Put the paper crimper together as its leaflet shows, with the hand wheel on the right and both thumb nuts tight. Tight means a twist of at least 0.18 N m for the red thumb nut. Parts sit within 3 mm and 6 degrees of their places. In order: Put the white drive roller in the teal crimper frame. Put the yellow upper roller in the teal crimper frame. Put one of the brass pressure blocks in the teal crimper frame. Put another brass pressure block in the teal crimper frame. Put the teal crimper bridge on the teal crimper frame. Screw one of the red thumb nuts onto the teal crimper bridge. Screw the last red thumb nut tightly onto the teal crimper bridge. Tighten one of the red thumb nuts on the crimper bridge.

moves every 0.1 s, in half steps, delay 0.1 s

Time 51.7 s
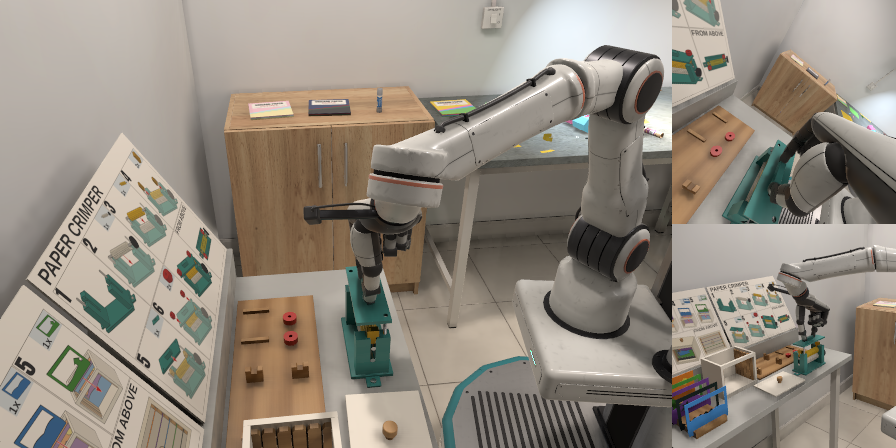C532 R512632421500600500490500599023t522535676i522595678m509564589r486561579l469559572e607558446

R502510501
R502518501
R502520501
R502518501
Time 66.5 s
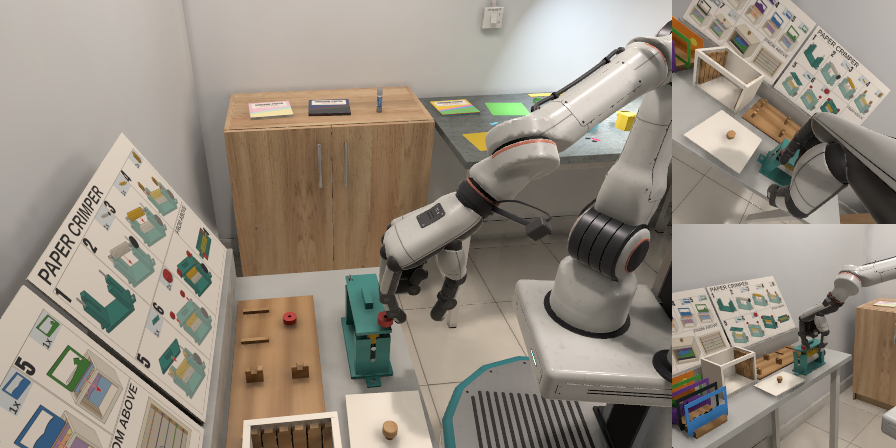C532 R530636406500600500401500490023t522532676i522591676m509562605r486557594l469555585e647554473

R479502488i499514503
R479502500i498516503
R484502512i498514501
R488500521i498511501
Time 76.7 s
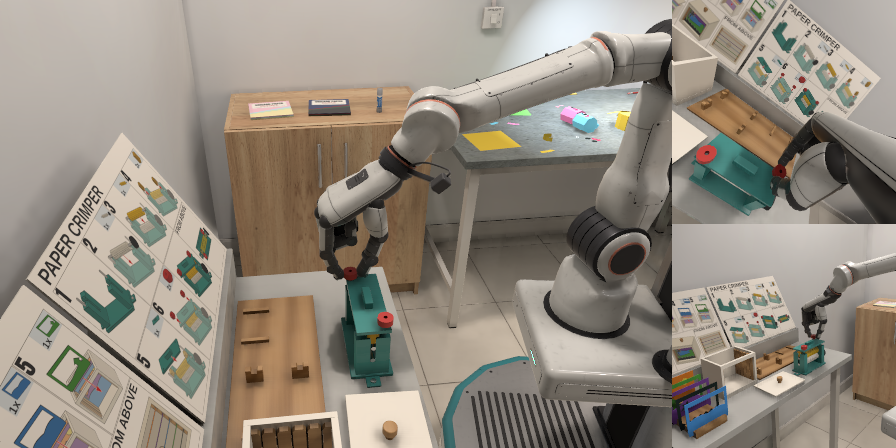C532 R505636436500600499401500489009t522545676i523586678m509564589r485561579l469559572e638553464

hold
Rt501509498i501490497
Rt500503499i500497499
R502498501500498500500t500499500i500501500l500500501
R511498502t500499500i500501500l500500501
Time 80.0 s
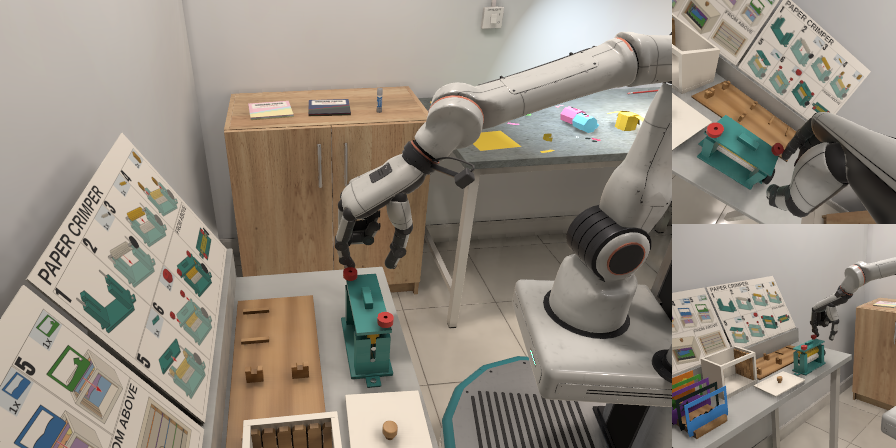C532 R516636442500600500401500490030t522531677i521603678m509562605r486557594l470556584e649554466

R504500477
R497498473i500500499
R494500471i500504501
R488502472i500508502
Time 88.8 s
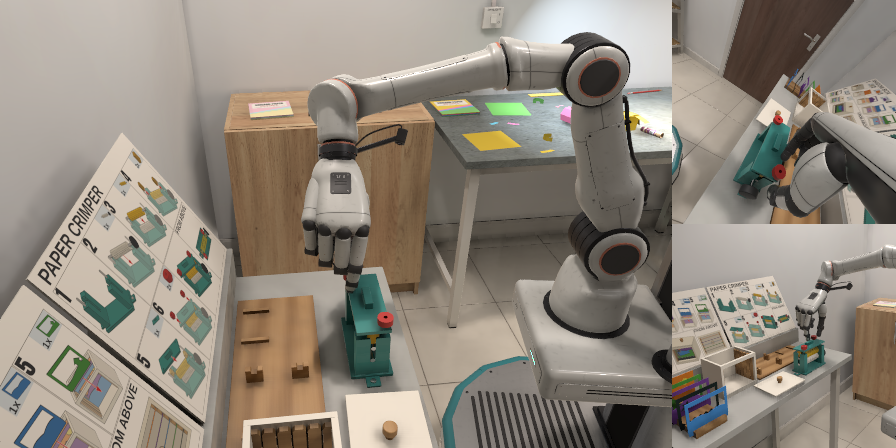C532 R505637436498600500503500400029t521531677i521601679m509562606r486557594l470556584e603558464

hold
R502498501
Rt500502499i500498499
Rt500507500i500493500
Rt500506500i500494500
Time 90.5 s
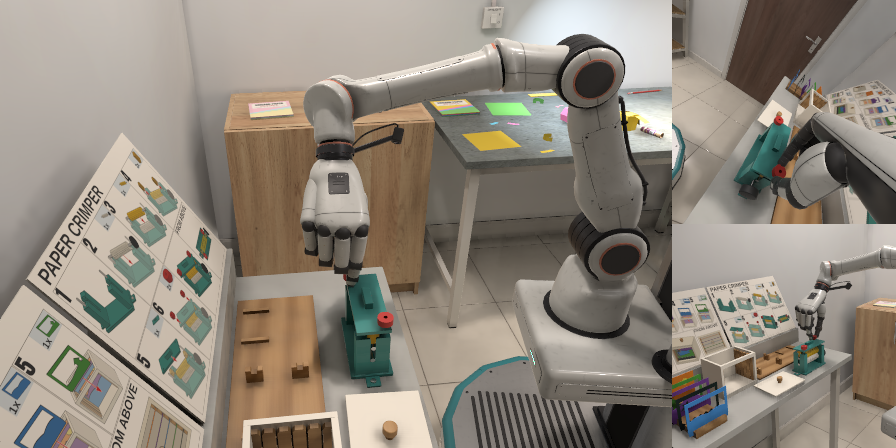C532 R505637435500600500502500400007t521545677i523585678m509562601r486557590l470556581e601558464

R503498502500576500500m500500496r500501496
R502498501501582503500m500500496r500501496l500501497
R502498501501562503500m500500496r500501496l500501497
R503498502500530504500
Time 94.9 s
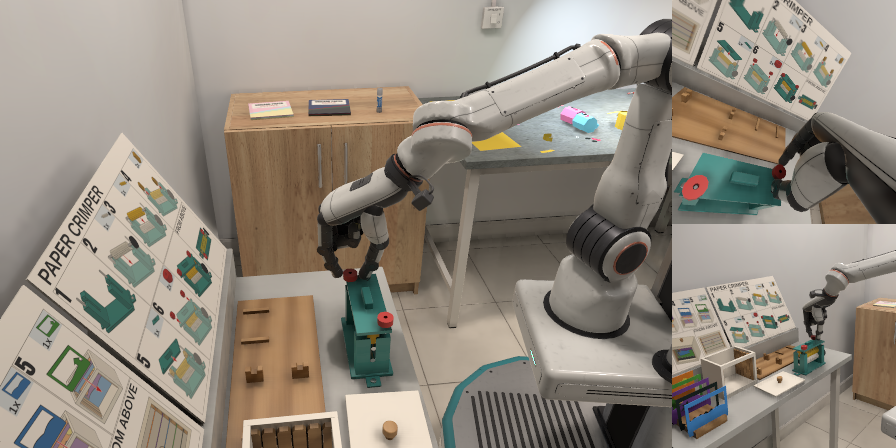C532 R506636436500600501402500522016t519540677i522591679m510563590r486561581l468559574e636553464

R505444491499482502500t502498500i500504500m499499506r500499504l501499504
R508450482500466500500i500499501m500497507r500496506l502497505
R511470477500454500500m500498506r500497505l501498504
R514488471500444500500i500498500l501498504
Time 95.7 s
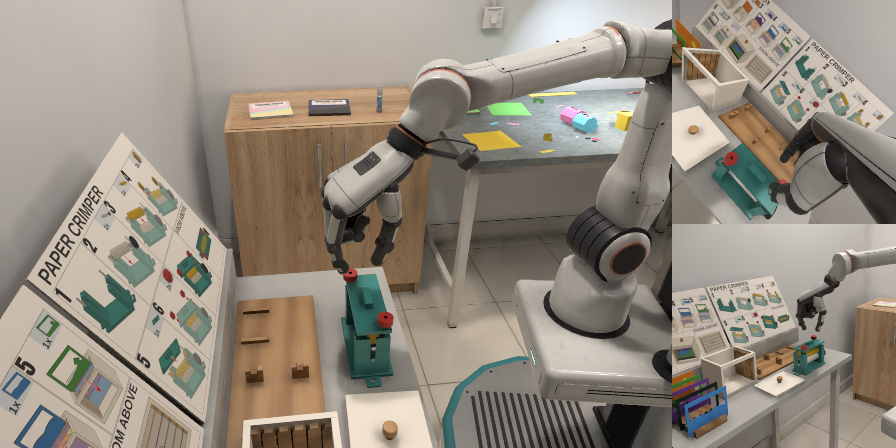C532 R510625426499600502408500461020t521537677i521597678m509560603r486557593l469555584e640553465

R516500468497440498500m500501502
R517500466498438499500m500502502
R517500463498432499500
R519502460498426496500
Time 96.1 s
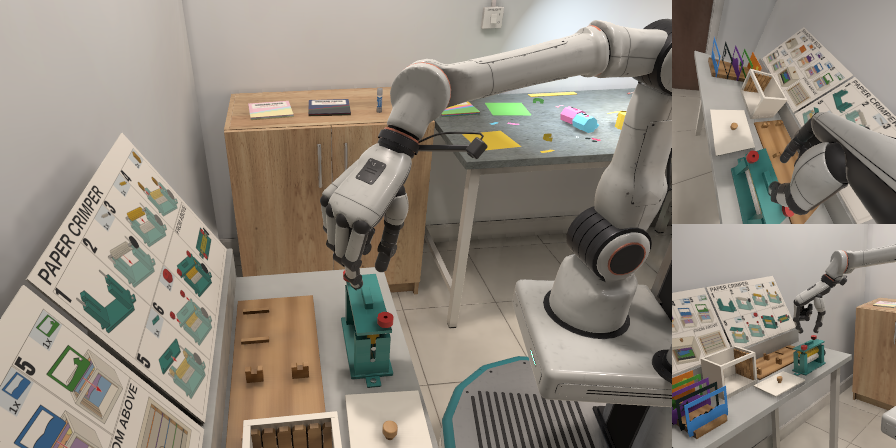C532 R513625418498600501435500424021t521537677i521597678m509561605r486557594l469556585e635553463

R521504457498420496500
R522504455498418496500
R518518462499430497500
R512544475500454496500
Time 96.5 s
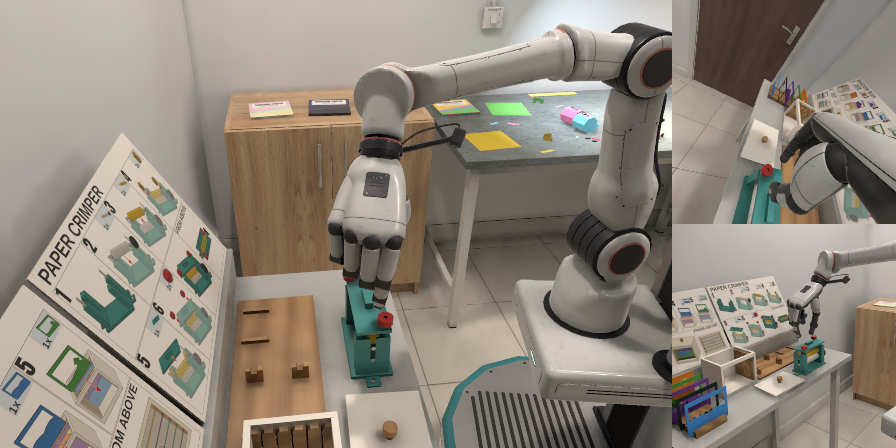C532 R517625409498600501488500401021t521537677i521597678m509562605r486557594l469556585e621553461

R509556489499478495500
R504550498498492496500
R502532501
hold
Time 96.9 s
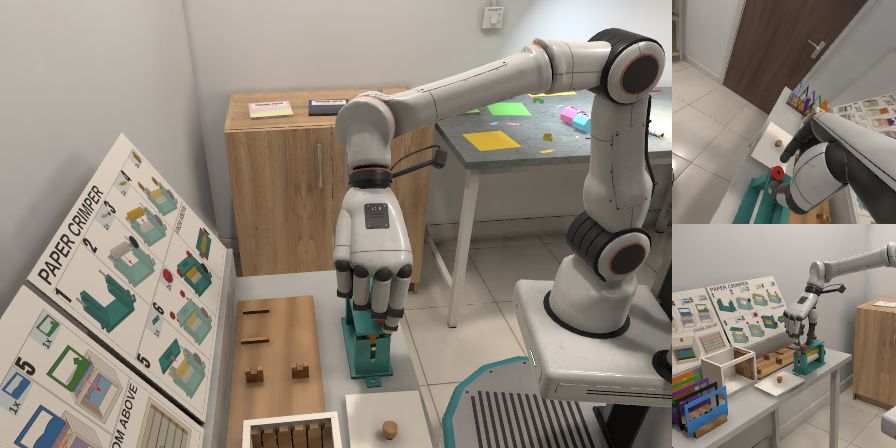C532 R519635406500600500504500400021t521537677i521597678m509562605r486557594l469556585e613555459

R502502504
hold
hold
Rt500505500i500494500
hold
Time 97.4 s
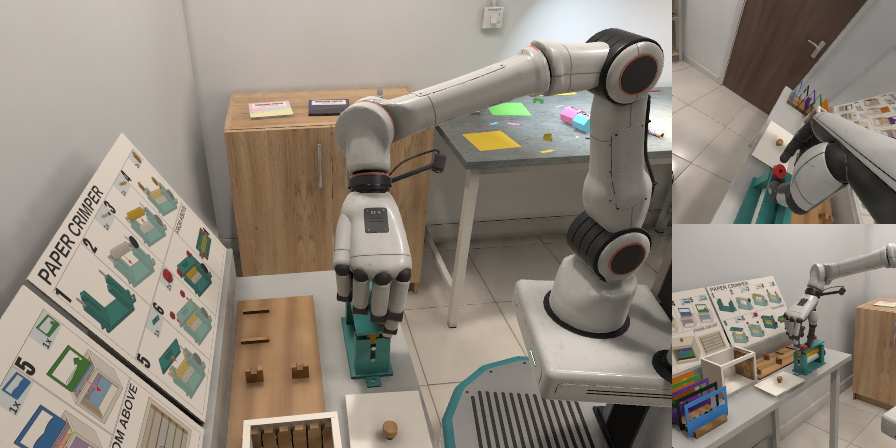C532 R519637406500600500504500400021t521537677i521597678m509562605r486557594l469556585e612555459

Rt500505500i500494500
Rt500505500i500493500
Ri500493500
R502498501t500504500i501493500
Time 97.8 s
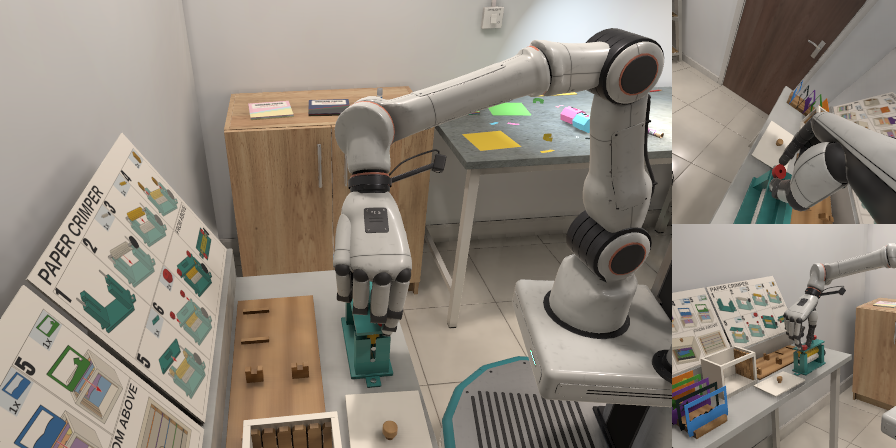C532 R519637406500600500504500400012t521543677i522589679m509562606r486557594l469556585e612555459

Rt501506498i502492497m499500499r500500499l501500499
Rt502519494i504480493m500500496r500501496l501500497
Rt503531489i505469487m500499495r500500496l501501496
Rt503534487i505466485m500500495r500500496l501501496
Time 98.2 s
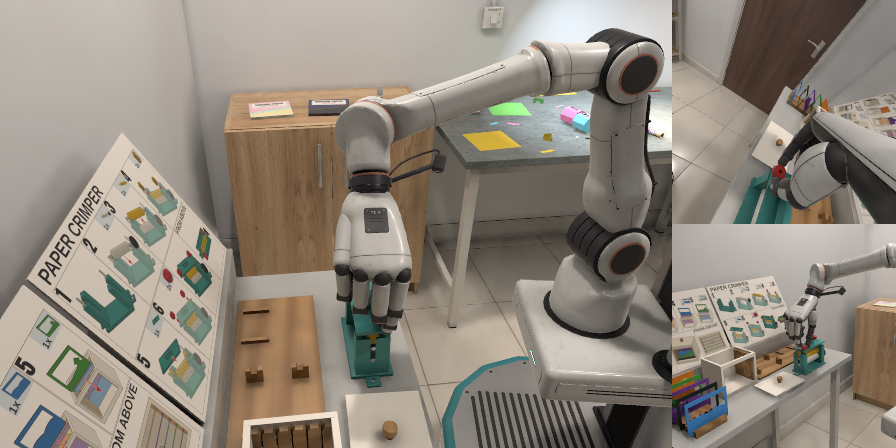C532 R519637406500600500504500400009t521544676i523586678m509562604r486557592l470556583e612555459

R502498501500516500500m500500495r500500496l501501496
R502498501500548500500i503466485m500500496r500500496
R502496501500568500500t509533488m500500496r500501496l500501497
R501494503501570503500t514532488m500500496r500501496l500501497
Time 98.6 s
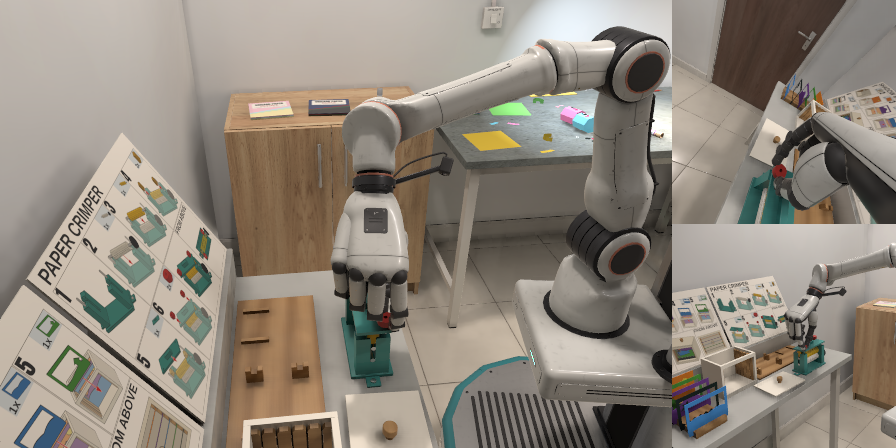C532 R519637406501600500487500401002t514548675i535581677m509562597r486557587l470557578e617554460

R496494502501568505500t517533488m500500496r500501496l500501497
R496496502501562505500m500500496r499501496l500501497
R497496505500556504500t517534487i499469486m500501496l500501497
R497496505501552503500r499502498
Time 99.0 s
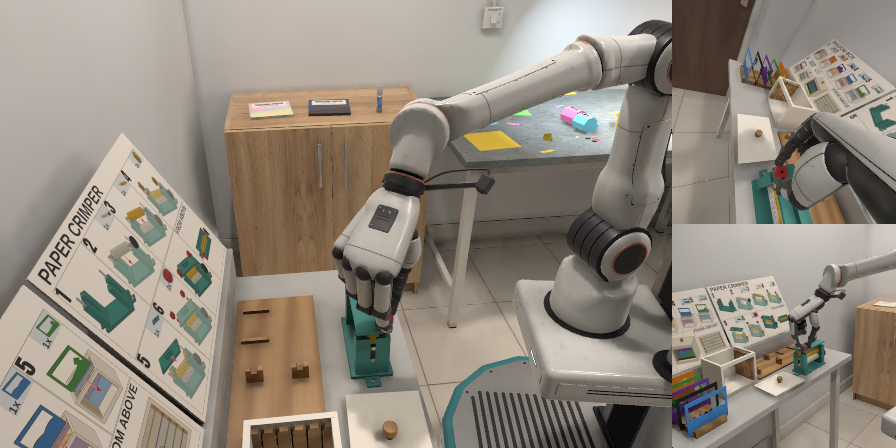C532 R519637406502600500445501416004t515547676i529583678m509562593r486558583l470558575e631553463

R499496506502550504500
R499496506502546504500t509534487i504468487m500501499r500502499l500500499
R500496507501546503500
R500496507502546501500
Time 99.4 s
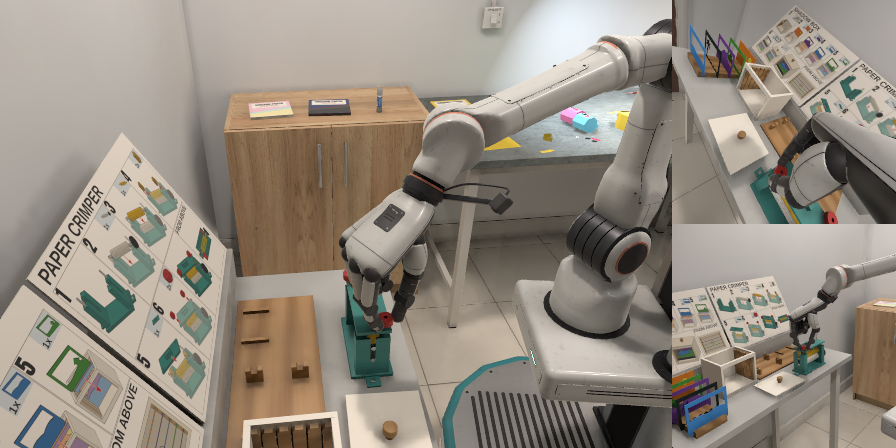C532 R519637406501600500415501447006t526547676i523585678m509563589r486560580l469559572e638553465

R499498506503548502500t504532487i505468486
R499498506503548502500
R501498505503552499500
R500496504503556499500i502467485
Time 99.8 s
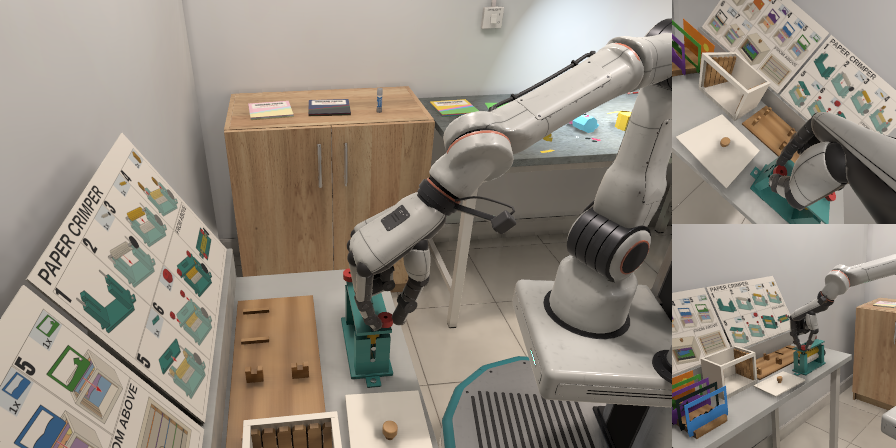C532 R519637406500600499403500475006t526547676i526585678m509564589r486561580l469559572e640553467

R499496506503550502500
R500496512504528500500t502528489i503468486
R502496513503510499500
Rt497529489i506468486
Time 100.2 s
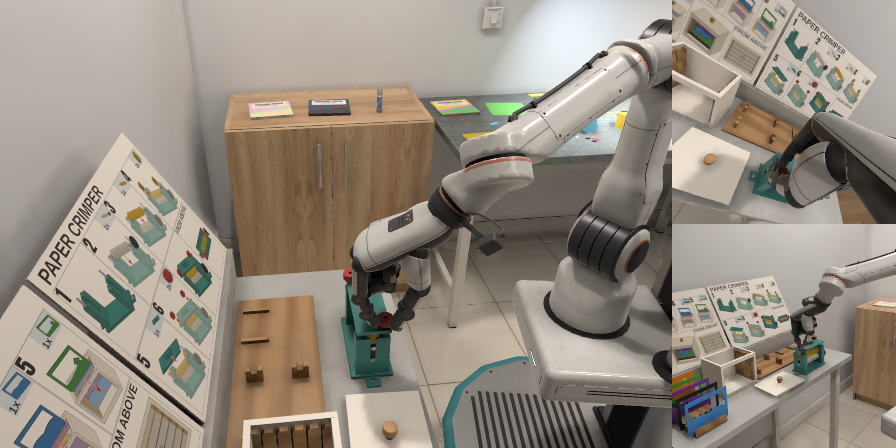C532 R518637405499600499401499511003t528550675i522584678m509564589r486561580l469559572e636553465

R504496514
Rt498518494i503480493
Rt500503499i499497499
R502496513503500499500t500499500i498500500
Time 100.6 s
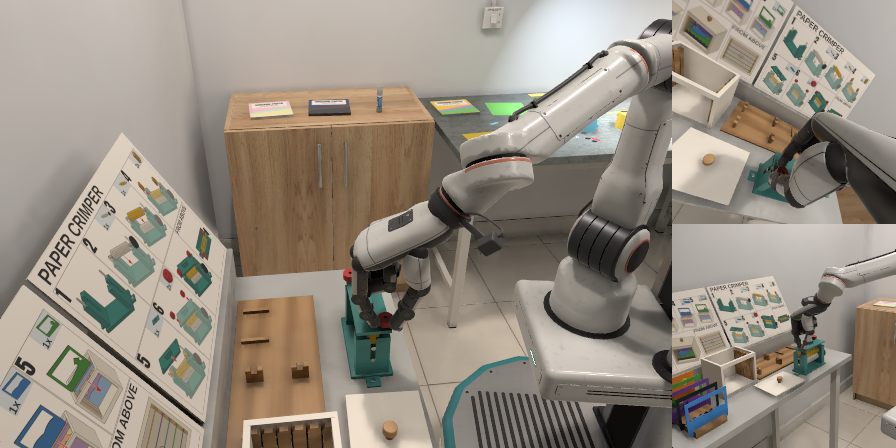C532 R518637405499600499401499511004t528549675i523584678m509564589r486561580l469559572e636553465

Rt500499500i499501500
R502498508501502498500t499499499i500501499
Rt498499499i500501499
R502498504501490498500t495493500i499507499m500498504r500499502l501498503
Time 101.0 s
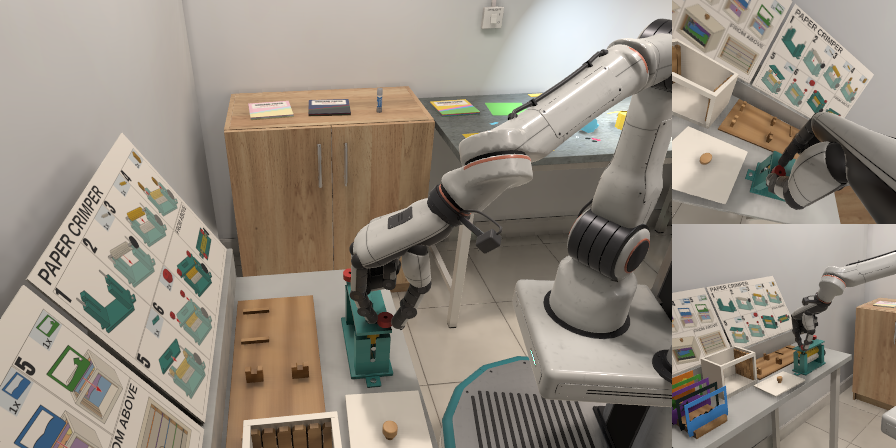C532 R518636406500600500401500512009t531545675i522587678m509564589r486561580l469559572e636553466

R503494502501468498500t492490501i499510500m500497506r500495505l500498505
R502488504500452500500t491491501m500499511r500497509l501496506
R501486503500448500500t496497501i500503501m500500508r500499505l501498507
R501490503500448500500m500500504r500500503l501500505
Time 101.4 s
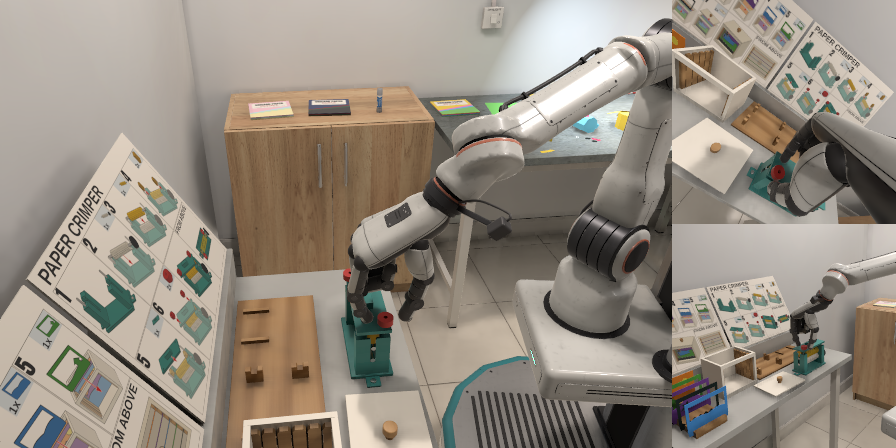C532 R519635407501600501400501492021t523536676i521597678m509561596r486557585l469556577e639553467

R501494503497452501500m500500503r500500503l501501504
R501498503497454501500t500501500m500500503l501500503
R499498502497452501500r500500503
R499500502498452499500m499500503r500500503l500500502
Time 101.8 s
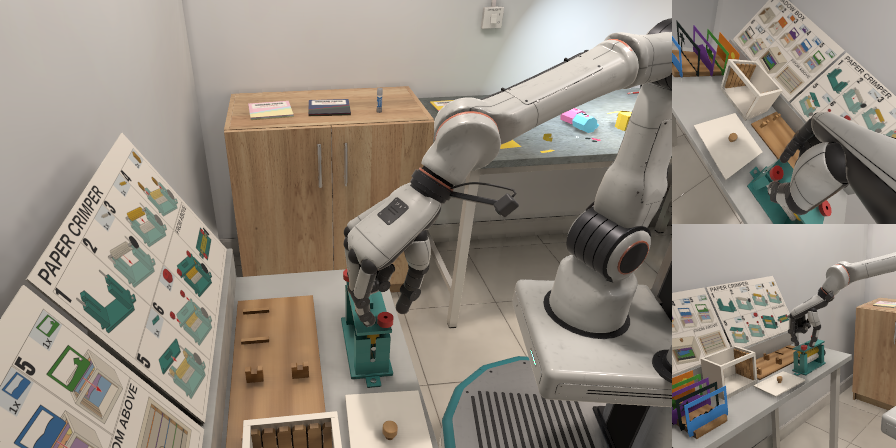C532 R519634407500600501412501452021t522537677i522597679m509561602r486557590l470555583e640553466

R501498503498452499500m499501503r500500503
R502498501498450499500
R502498501498448499500
R500500500498442499500
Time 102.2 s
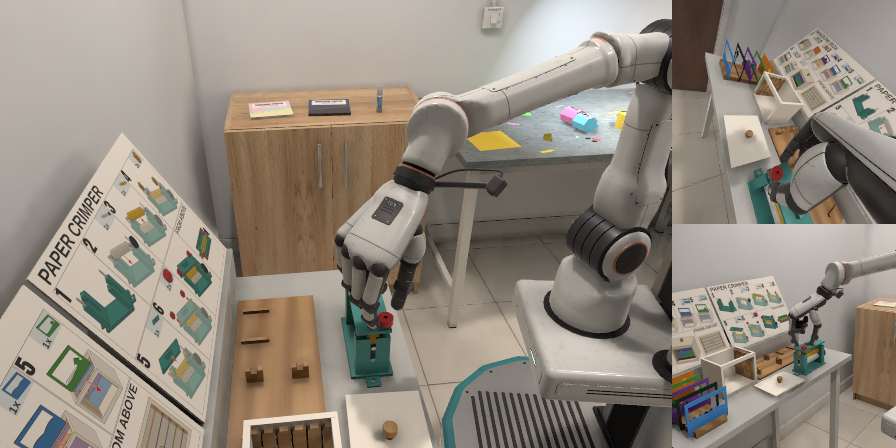C532 R519634406499600501436501423021t522537677i522597679m509562605r486557594l469556585e635553464

R500500500497438498500
R501500503498432496500
R501500503499424497500
R500504500499432497500
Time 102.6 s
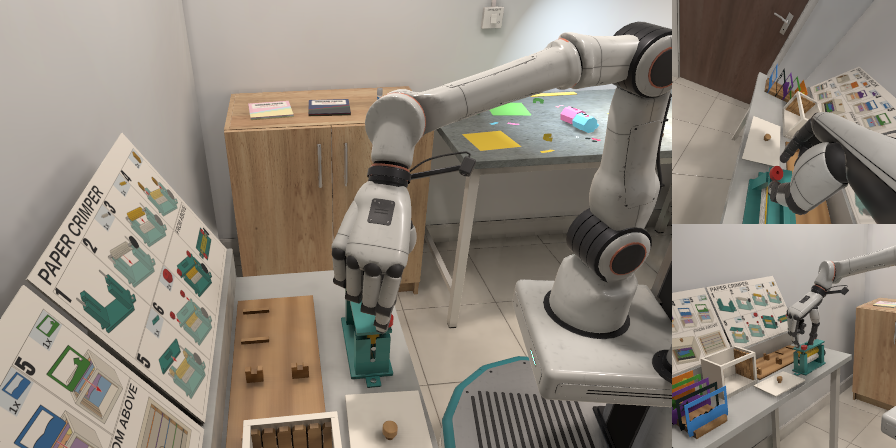C532 R519634406499600501472500404021t522537677i522597679m509562605r486557594l469556585e623553461

R500512500500464496500
R502516501500490496500
R503510502499498497500
hold
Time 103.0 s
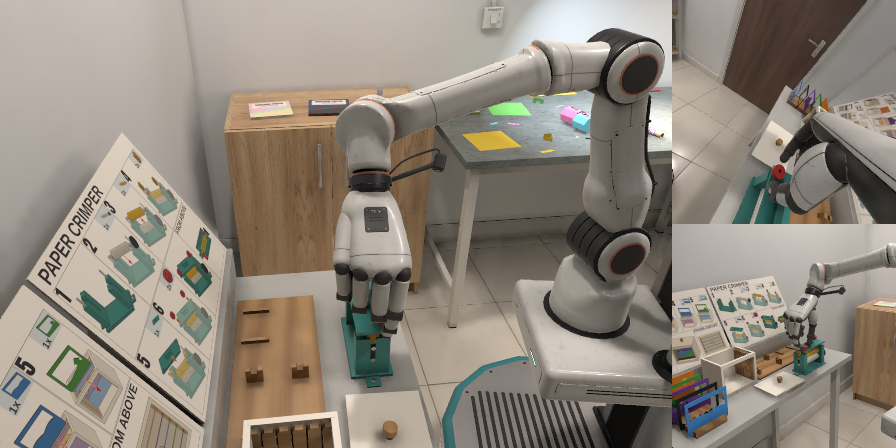C532 R518637406500600501504501400021t522537677i522597679m509562605r486557594l469556585e612555459

hold
Rt500502500i500496499
Rt500505500i500493500
Ri500494500
Rt500504500i500495500
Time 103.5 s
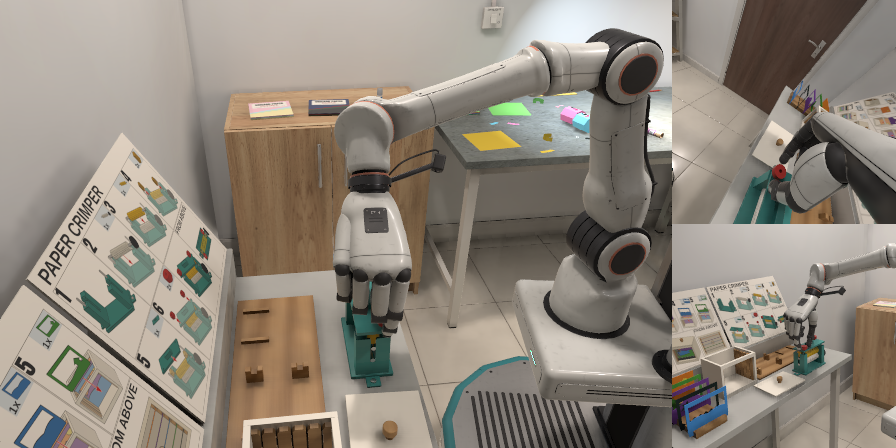C532 R519637406500600500504500400016t522540677i522592678m509562605r486557594l469556585e612555459

Rt499504500i500493500
Rt499504500
Rt499504500i500499500
Rt501504499i501493498
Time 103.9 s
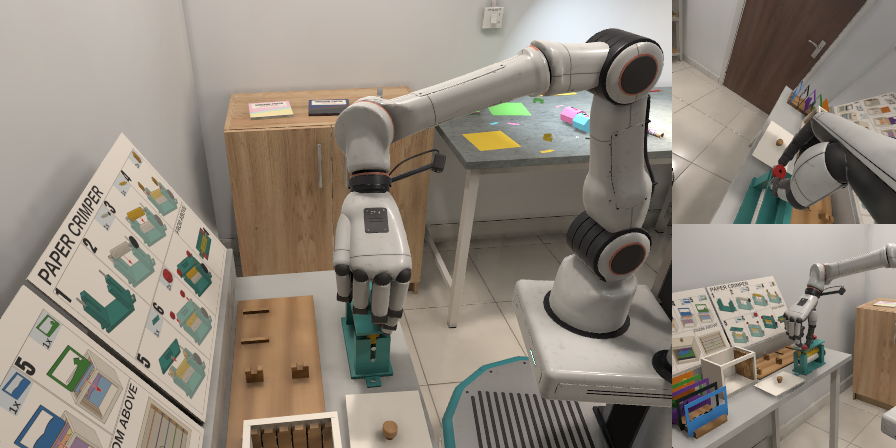C532 R519637406500600500504500400010t521544677i522588679m509562605r486557594l469556585e612555459

Rt502517495i503480494m500500497r500501497l501500497
Rt503528490i505469488m500499495r500500496
R502498501500502500500t503533487i506465485r500500496l501501496
R501498503500522500500t503534487i507464485m500500495r500500496l501501496
R501498503500546500500m500500496r500500496
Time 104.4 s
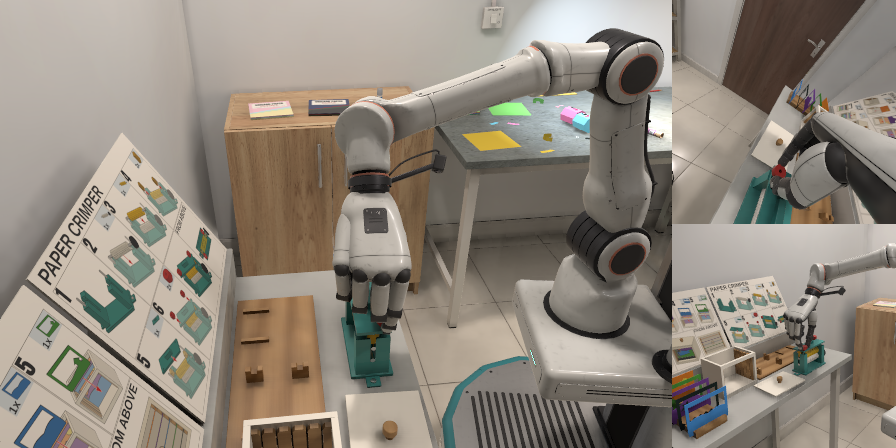C532 R518637406500600500501500400007t522546676i523586678m509562601r486557589l470556581e612555459

R503498502499558502500m500500496r500501496l501501497
R501498503501560503500t506534487m500500496r500501496l500501497
R498498503501542503500
R497496505501518503500t512534488m500500496r499501496l500501497
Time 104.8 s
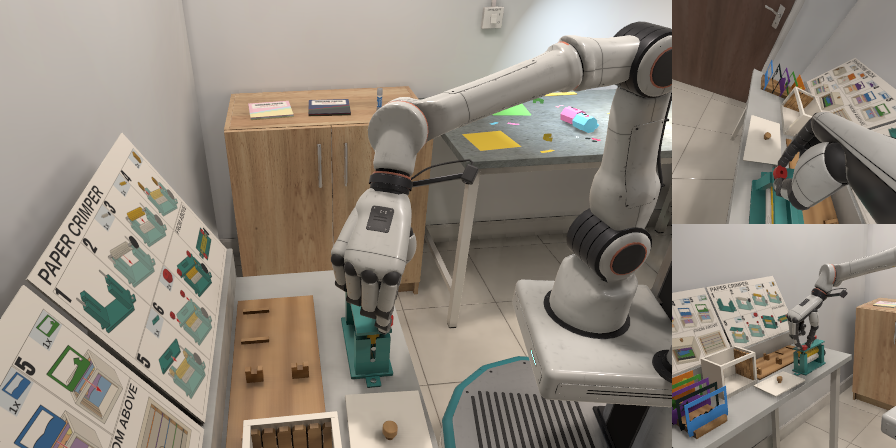C532 R519637406502600500462501408006t514546676i522584678m509562596r486558584l470558577e624553461

Rt514534488i506467486m500500496l500501497
hold
R497498505501502503500t513530490i505472489m500500497r500501498l500501498
R500498504t504512497i499487496m500501500r500501500l500501500
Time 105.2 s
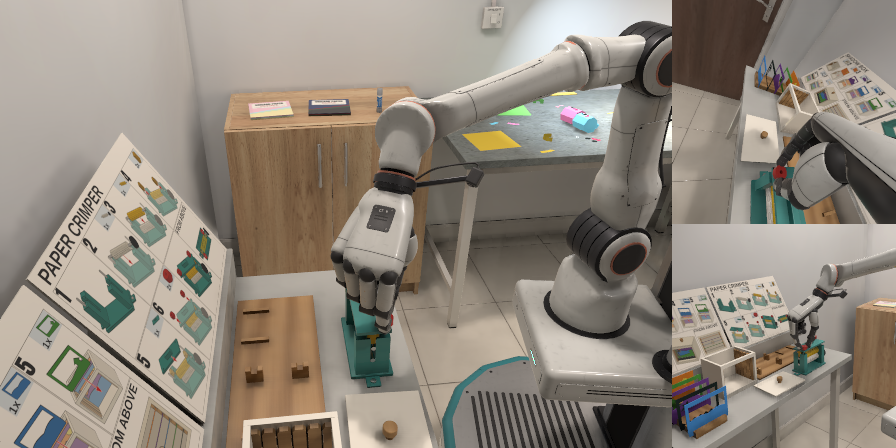C532 R519637406501600500459500409006t515546676i526584678m509563592r486559581l469559574e626553462

Rt498499500i497500500m500500502r500500501l500500501
Rt498498500i497501500
Rt500498500i499501499
Rt500498500i499501499
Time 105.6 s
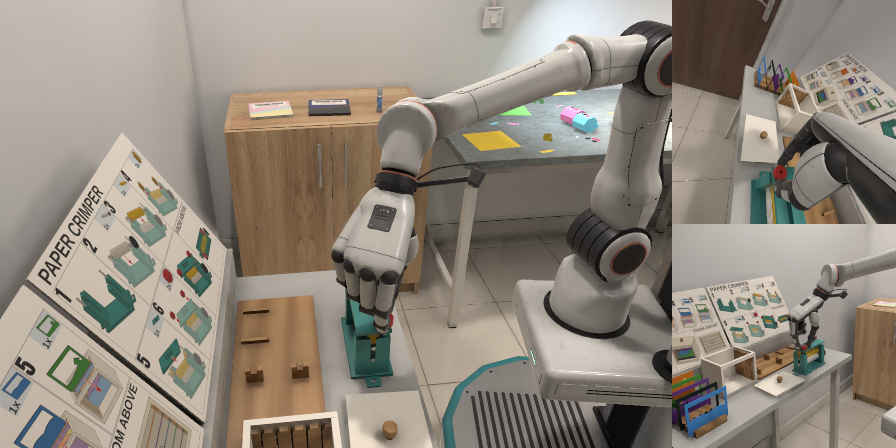C532 R519637406500600500458500409010t513544676i523587679m509563593r486559582l469559574e627553462

Rt501496500i499503499m500500501r500500501l501499501
R502480501500500500500t504492500i499510499m500498505r500498504l501497504
R505456499t506488500i499517499m500497506r500496505l500499504
R517436503498514499500t505485501i499517500m500498506r500499507l501498507
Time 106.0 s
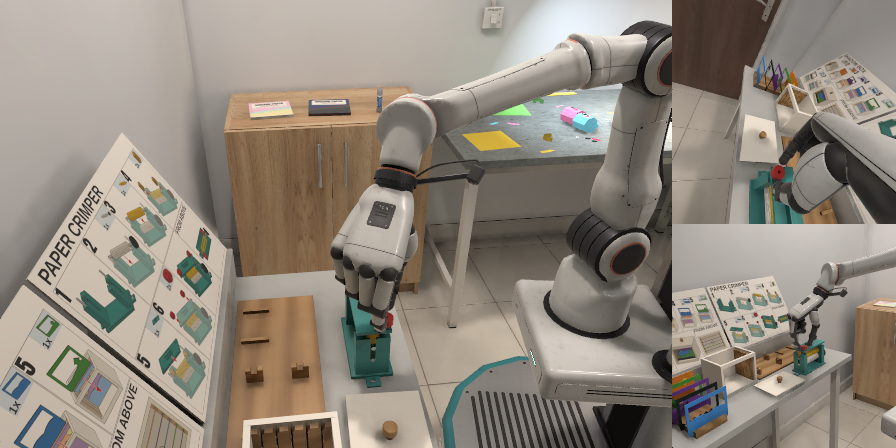C532 R519636406500600500458500409016t515539676i522592678m509562595r486558583l469558576e627553462

R529430510498530499500t503490500i499509500m500500503r500501505l501499506
R541424517500544500500t502495500m500502506r500501505l501498504
R546420520502554501500l500500502
R539430516502548501500r500500503
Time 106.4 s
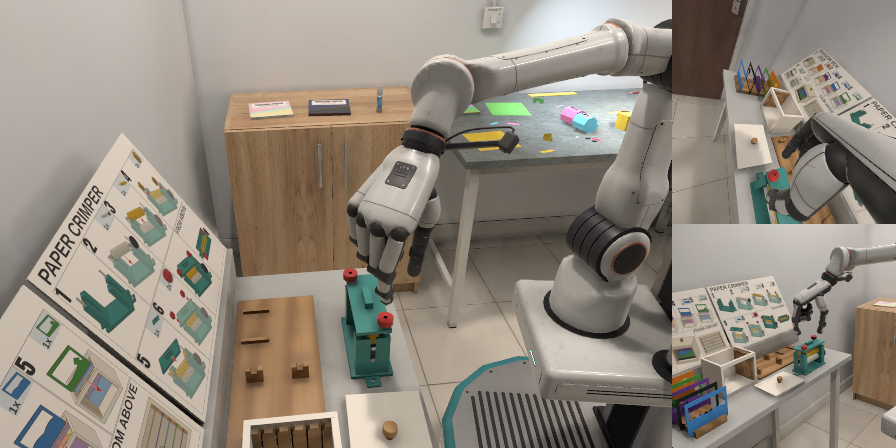C532 R525619409501600499436500423037t520526676i521607678m509561603r486556592l470555583e639553465

R530444513502538501500
R517470507502520501500
R507488504
R502500501503500499500
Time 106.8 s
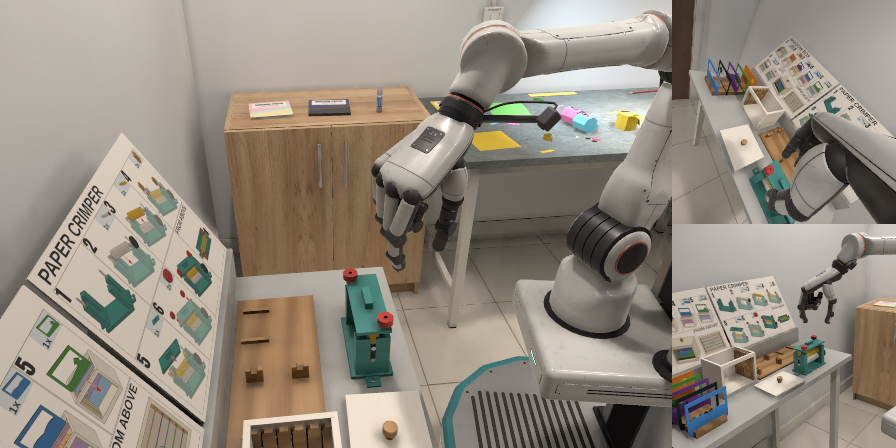C532 R531609411499600499420499440038t521525676i521607678m509562605r486557594l469556584e652555470

R499500502
hold
hold
hold
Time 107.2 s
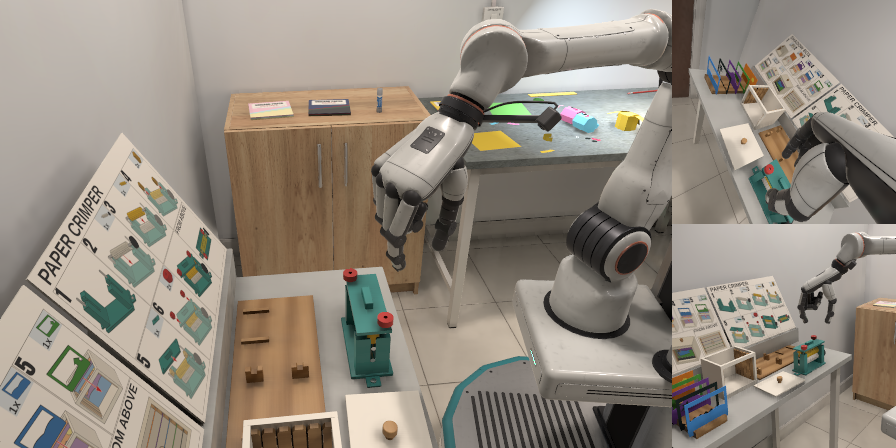C532 R531609411500600501420500440038t521525676i521607678m509562605r486557594l469556584e651555470

hold
hold
hold
hold
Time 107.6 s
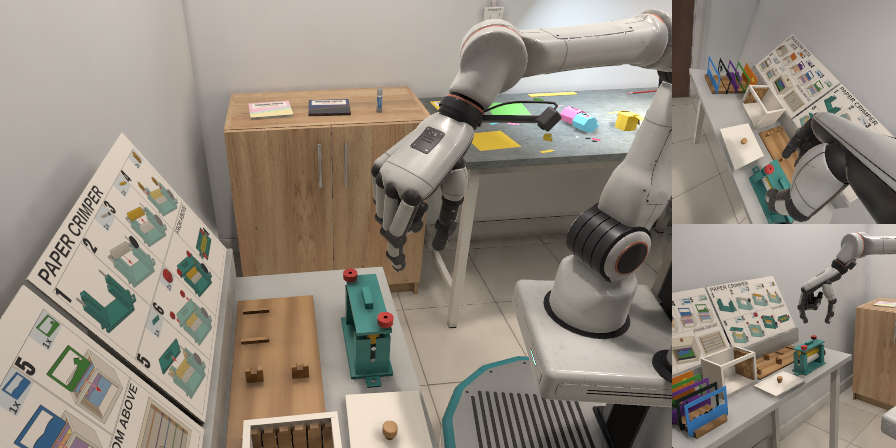C532 R531609411500600501420500440038t521525676i521607678m509562605r486557594l469556584e651555470

hold
hold
hold
hold
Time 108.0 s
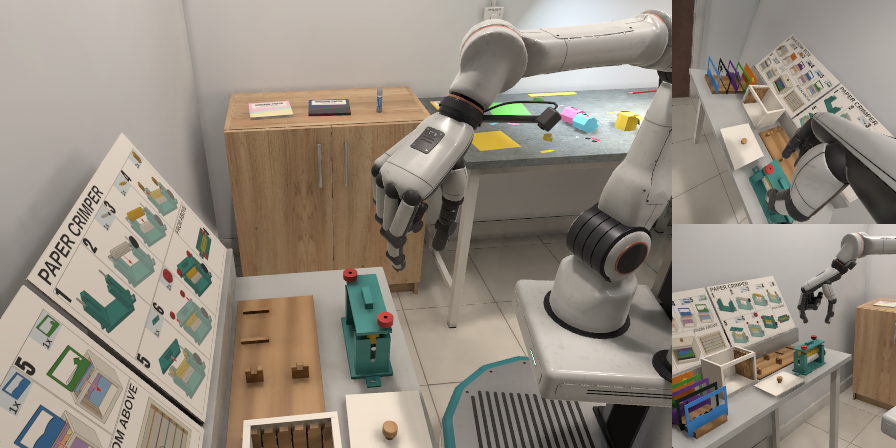C532 R531609411500600501420500440038t521525676i521607678m509562605r486557594l469556584e651555470

done
